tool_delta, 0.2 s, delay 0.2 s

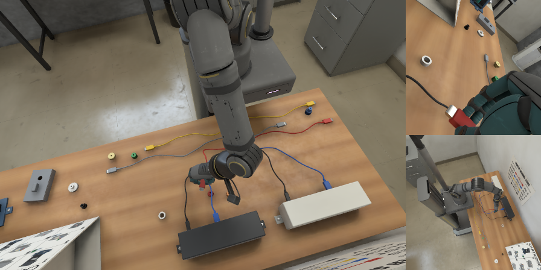R -53 646 202, 0 100 0, -98 0 21, 12, tips 13 27 104, 17 51 105, 4 52 105. Base. Camera 769, -7 87 49, 100 8 0

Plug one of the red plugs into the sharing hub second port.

R521443508501500462488t502517494i500489496m500494497 B500500500
